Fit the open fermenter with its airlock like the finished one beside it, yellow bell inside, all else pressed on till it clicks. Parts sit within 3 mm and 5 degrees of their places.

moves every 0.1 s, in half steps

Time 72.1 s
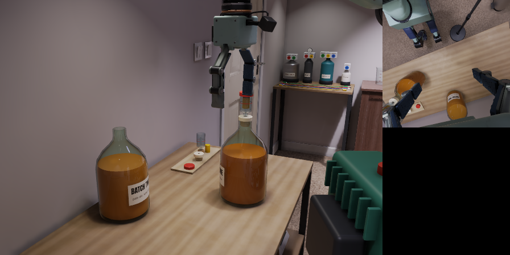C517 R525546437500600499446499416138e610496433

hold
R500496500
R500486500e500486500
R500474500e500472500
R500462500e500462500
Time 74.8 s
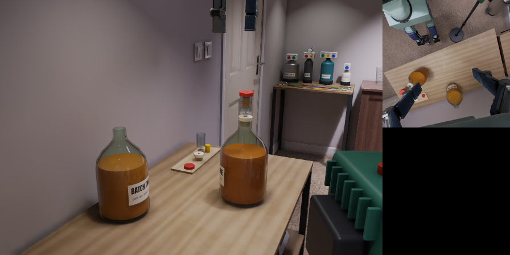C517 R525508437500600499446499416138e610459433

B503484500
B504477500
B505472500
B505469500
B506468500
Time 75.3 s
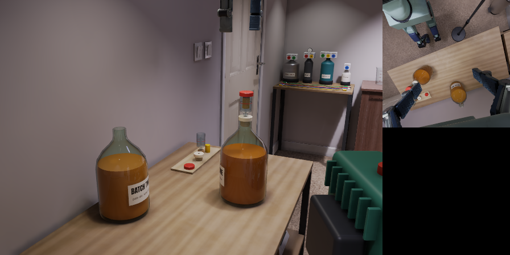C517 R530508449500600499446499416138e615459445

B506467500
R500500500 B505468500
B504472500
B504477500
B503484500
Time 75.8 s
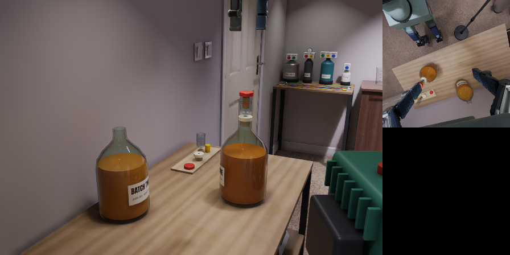C517 R536508464500600499446499416138e621459459

B502491500
hold
hold
hold
hold
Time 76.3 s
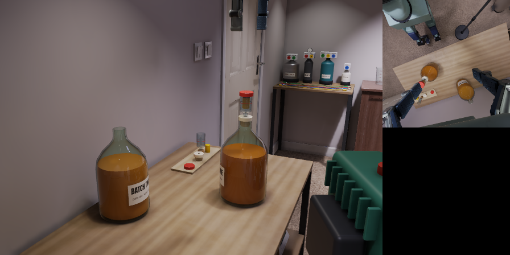C517 R537508466500600499446499416138e622459462

hold
R497510514500500500460
R492522529501502503460
R487536548501504503460
R485544560503504503460
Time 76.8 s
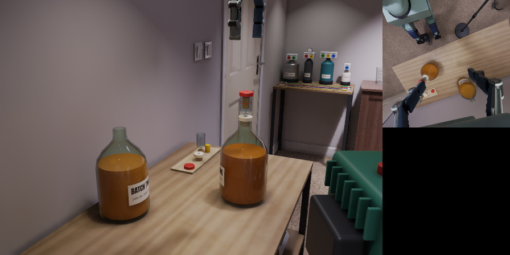C517 R535512471499600500445499417114e621459463

R480554572503504503460
R478558579504504506460
R478560584504504506473
R479562582504506506500
R478564584504506506500
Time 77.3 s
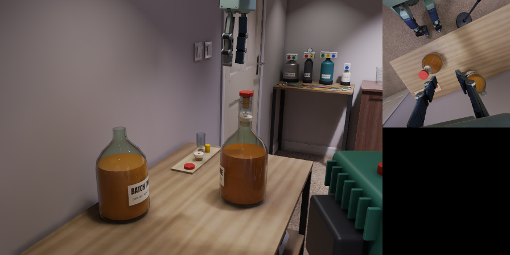C517 R529528493495600503441499419058e618461469

R479564582504504506500
R478564584506506506500
R479564582506506506500
R481566581506506506500
R481566581505506508500
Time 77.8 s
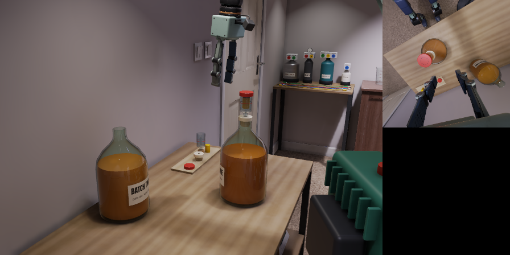C517 R524546515491599507437500422058e611465477

R480566578505504508500
R480566578506504506500
R481568581508506507500
R482568579507506509500
R484570575507506509500
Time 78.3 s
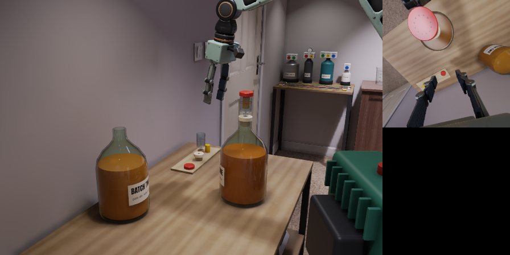C517 R519565537485598513433500426058e604472488

R485570577507506509500
R485572576507506509500
R485574576509506510500
R486574574509506510500
R487576572509506510500
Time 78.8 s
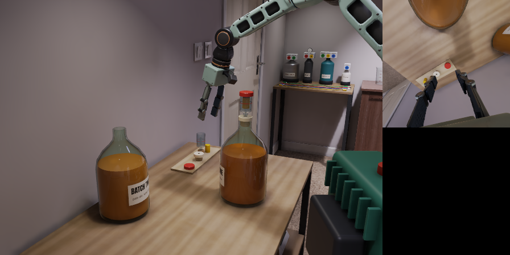C517 R515585557479596521429499429058e597482498

R489578571511506510500
R490580569511506510500
R489580564511506510500
R491584565513506511500
R492582559511506510500
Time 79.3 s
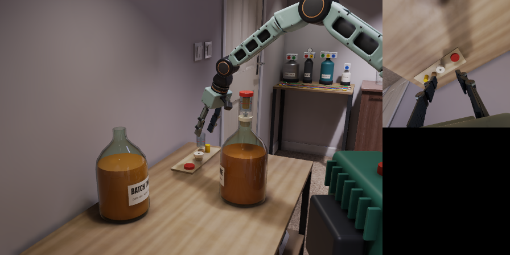C517 R513607576472591531425500433058e590496508

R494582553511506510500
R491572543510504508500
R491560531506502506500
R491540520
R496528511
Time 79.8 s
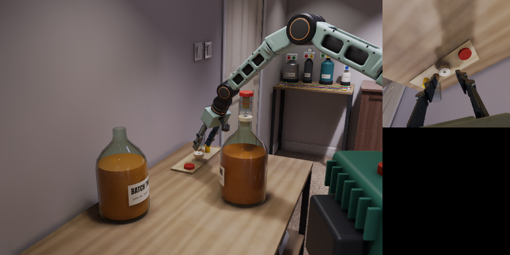C517 R511624587468587538423499436058e585510513

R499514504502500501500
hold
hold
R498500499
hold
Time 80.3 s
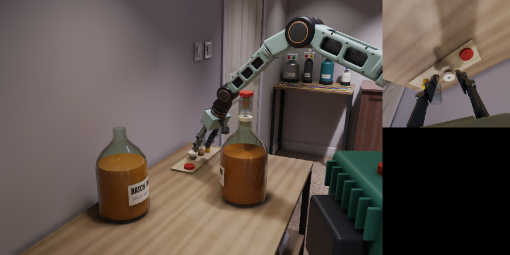C517 R511626587468587538423500436058e584512513

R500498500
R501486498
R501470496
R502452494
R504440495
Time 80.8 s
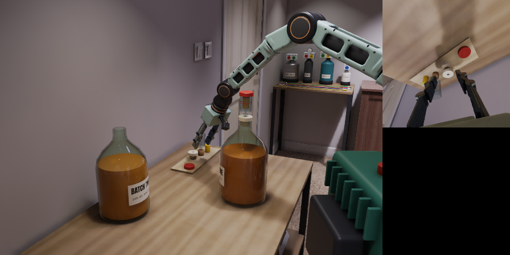C517 R511620587468586538423500436058e586507512

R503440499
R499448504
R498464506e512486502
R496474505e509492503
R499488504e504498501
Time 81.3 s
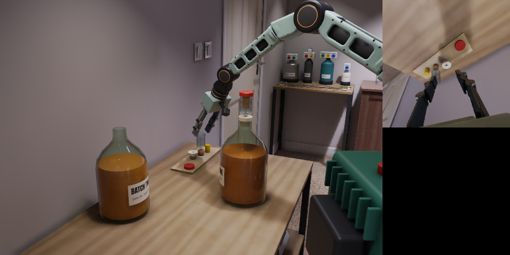C517 R511608587468587538423500436058e589501511

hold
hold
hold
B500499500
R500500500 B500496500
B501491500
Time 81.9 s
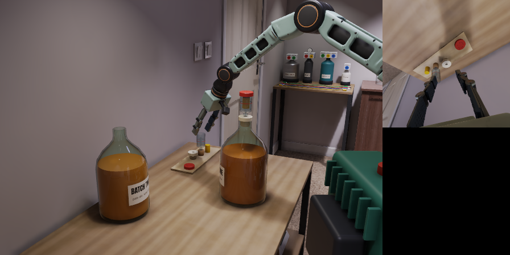C517 R511607588468587538423500436058e590501512

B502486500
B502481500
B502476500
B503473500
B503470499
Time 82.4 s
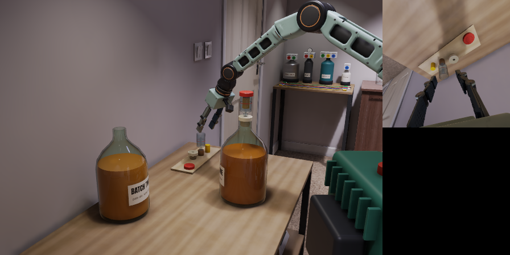C517 R516607598468587538423500436058e595501521

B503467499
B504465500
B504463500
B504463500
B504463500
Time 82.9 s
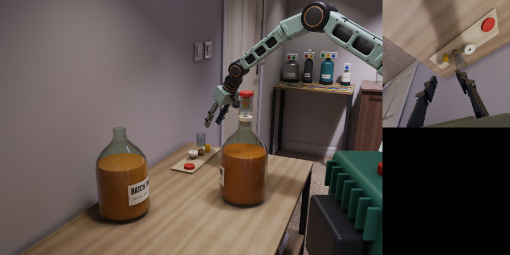C517 R525608615468587538423500436058e603501539

B504464500
B503465499
B503466499
B503469500
B503472500
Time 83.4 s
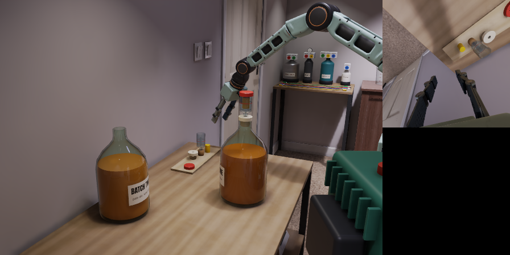C517 R534607632468587538423500436058e612501555

B502477500
B502480500
B502485500
B501490500
B500495500
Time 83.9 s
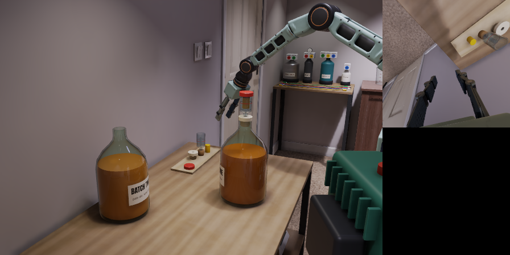C517 R538608641468587538423500436058e617501564

hold
hold
hold
R493498485500504500500
R482494468500508500500
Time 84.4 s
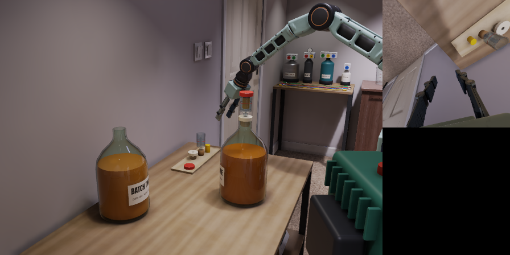C517 R538607640468587538422499437058e616501563

R472492449500514500500
R466490436500518500500
R458490423500520500500
R452492415501524498500
R449496411501526498500
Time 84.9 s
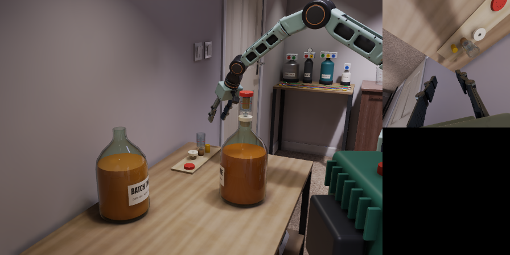C517 R528605622475587543413499451058e604498545

R447498411500526500500
R446504414500526500500
R443514416500528500500
R439526423500528500500
R440534431500526500500
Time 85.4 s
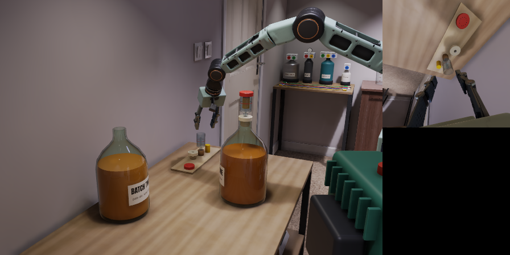C517 R512607599487587548403499474058e590509526

R448542449500520500500
R457548467500516500500
R471544487502510501500
R482538498502506501500
R490524503
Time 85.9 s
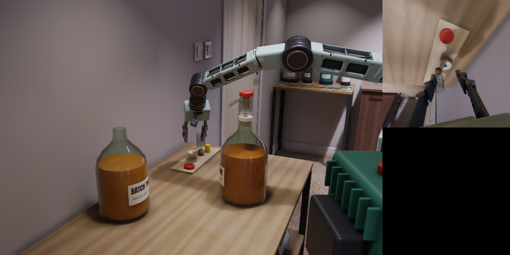C517 R502619591494587550401500488058e583529524

R496516505
R499508504
hold
hold
hold
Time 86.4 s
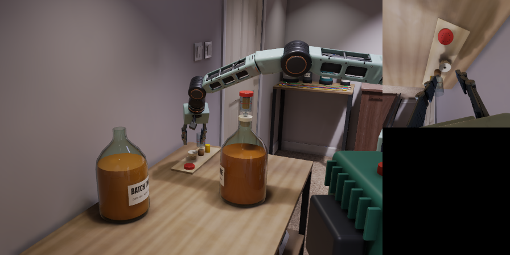C517 R502621591494587550401500488058e583532525

R499514502
R498528506
R498542512
R499546515
R499542515
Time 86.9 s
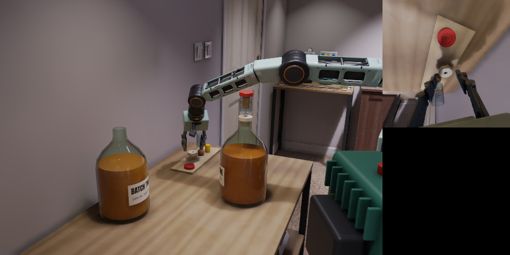C517 R501630594494587550401500488058e582539527

R498532512
R499522508
R500514506
R499508504
hold
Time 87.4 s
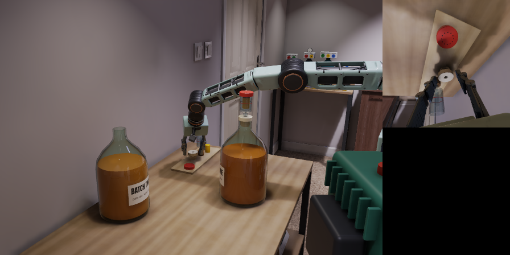C517 R501635596494587550401500488058e583546530

hold
R502500501500500500473
R500500500
hold
hold
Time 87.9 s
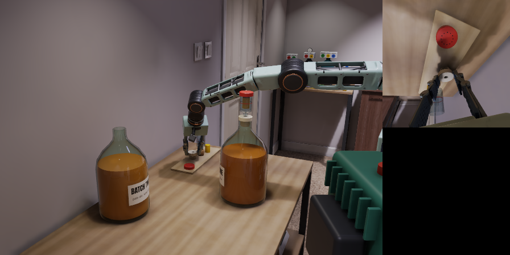C517 R501634596494587550401500488042e583546530

hold
hold
hold
hold
R500488500
R500474500
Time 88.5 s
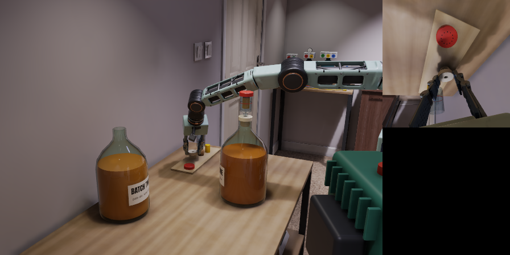C517 R501633596494587550401500488041e583545530

R496454494
R495442492498500499500
R490426488
R488416487
R493418491
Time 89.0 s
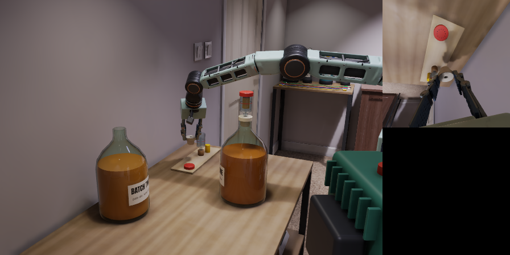C517 R499614593493587549401500487041e583535528

R501428498
R506444506
R510462512
R512478515
R509486512
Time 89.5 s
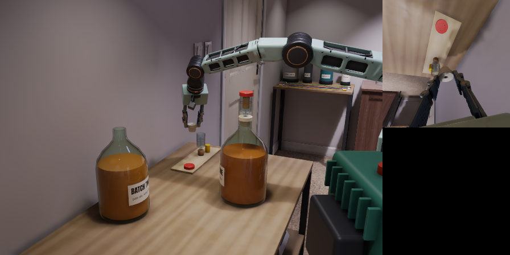C517 R501603595494587549401500487041e585526528

R504492506
hold
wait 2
B500501500
B500504500
B499509500
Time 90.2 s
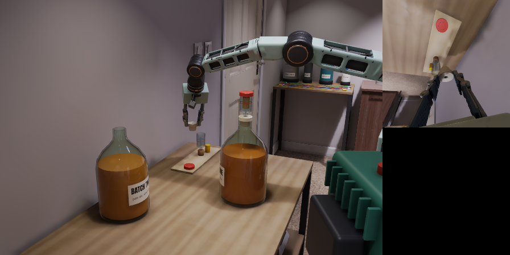C517 R501602595494587549401500487041e585525528

B498515500
B498520499
B498524499
B497528499
B497531500
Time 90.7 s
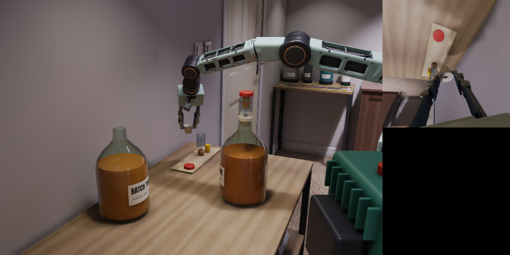C517 R496602586494587549401500488041e580525518

B496533500
B496535499
B496536499
B497537499
B497537499
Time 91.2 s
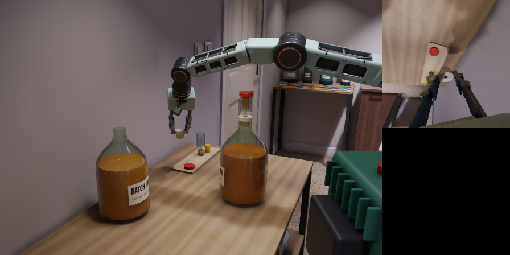C517 R487602569494587549401500488041e571525501

B496536499
B496534500
B497532500
B497530499
B497527499
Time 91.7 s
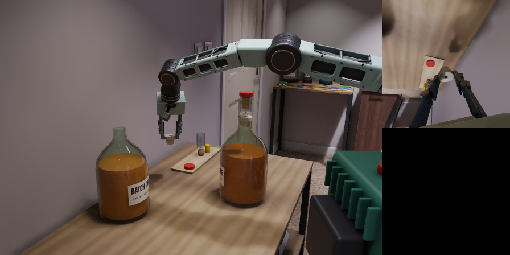C517 R480602554494587549401500488041e563525485

B498523499
B498517500
B499513500
B499508500
hold
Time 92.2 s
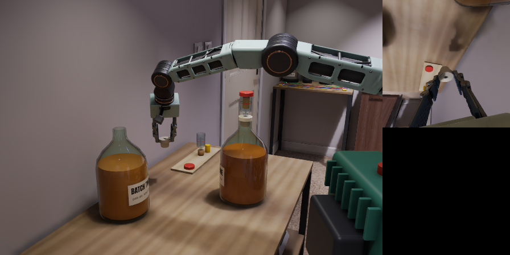C517 R475602545494587549401500488041e559525477

hold
hold
hold
hold
R500490500
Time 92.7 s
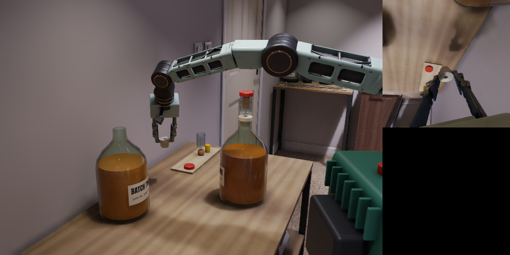C517 R475602545494587549401500488041e559525477

R499480497500498500500
R495468490500492500500
R490458480500484500500
R483448466500474500500
R477444458500468500500
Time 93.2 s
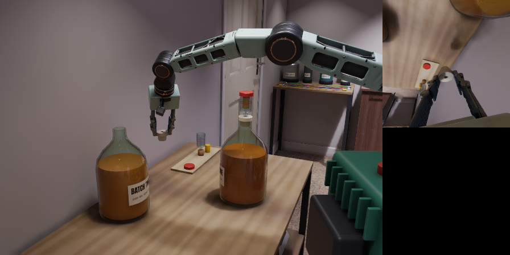C517 R473593541488587548403500476041e561515474

R477450453500466500500
R477454453500466500500
R475458451500466500500
R473458452500464500500
R475460453498466499500
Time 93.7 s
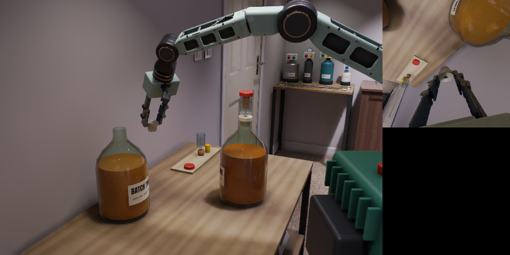C517 R466581528473587542415500447041e566502470

R475462453498466499500
R475464451500466500500
R474464448500464500500
R474466448500464500500
R473468450500466500500
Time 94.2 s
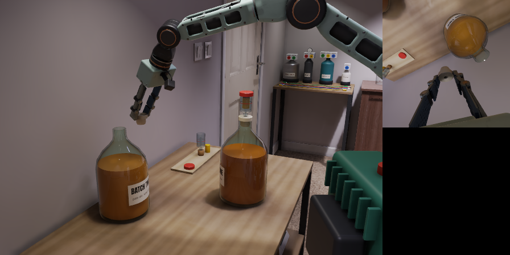C517 R459571515461587531437500422041e570496470

R472470447500466500500
R471470445497464501500
R471474445497464501500
R473480446500466500500
R474490448500468500500
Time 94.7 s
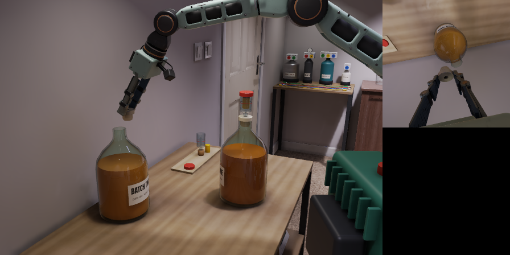C517 R452563500453587517466500406041e571496472

R477498453500472500500
R482510468500480500500
R489516479499488502500
R495514490499494502500
R499510496
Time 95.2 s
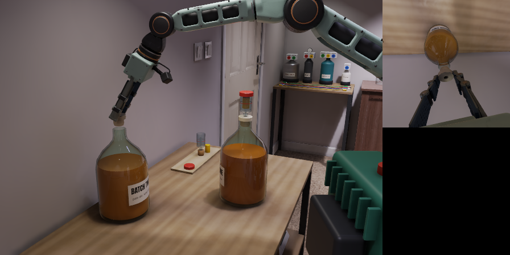C517 R448565492450586509482500402041e569499473

hold
hold
hold
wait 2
R499502502
R499508502
